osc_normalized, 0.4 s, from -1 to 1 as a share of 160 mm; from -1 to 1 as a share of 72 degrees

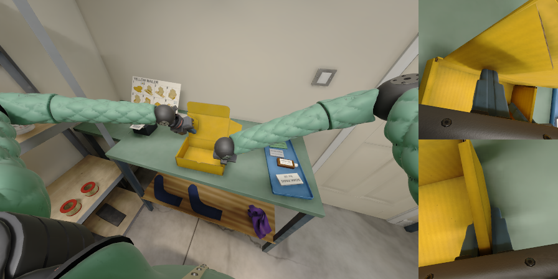R 639 90 860, 46 2 -89, 5 -100 0, 9. L 682 282 978, 55 -36 -75, 6 -88 46, 0. Base. Head 17 41. Camera 142 28 1448, 71 22 -67, 29 -96 0

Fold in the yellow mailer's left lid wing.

[-0.004, 0.001, 0.003, 0.000, 0.000, 0.000, 0.88, -0.382, -0.247, -0.142, 0.143, 0.206, -0.095, 0.99, 0.002, -0.001, -0.002, 0.000, 0.000]
